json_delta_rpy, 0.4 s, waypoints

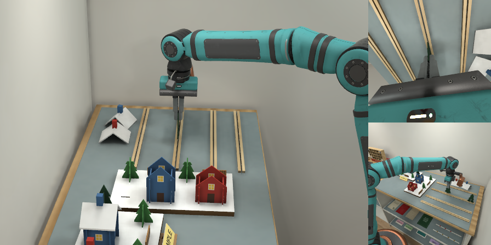R 550 -532 103, 0 0 -100, 97 -26 0, 3. Base. Camera 916 1109 893, -21 -88 -44, -98 22 2

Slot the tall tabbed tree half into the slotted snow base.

{"arm": {"position": {"x": 29.6, "y": 42.5, "z": 56.1}, "rotation": {"roll": 0.0, "pitch": 0.1, "yaw": 14.9}, "grip": 0.00}}
